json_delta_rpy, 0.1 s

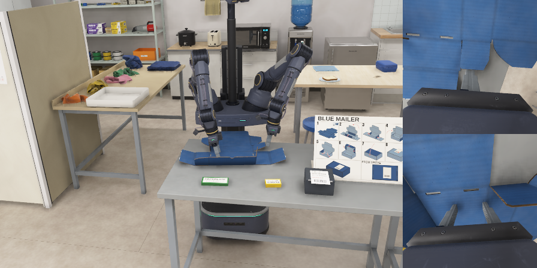R 486 -81 17, 0 22 -98, -100 -1 0, 60. L 413 189 33, 1 -21 -98, -100 0 -1, 0. Base. Camera 2330 1 912, -92 -8 -39, -7 100 -5

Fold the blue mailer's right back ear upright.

{"right": {"grip": 0.55}, "left": {"position": {"x": 0.1, "y": -10.5, "z": 8.6}}}
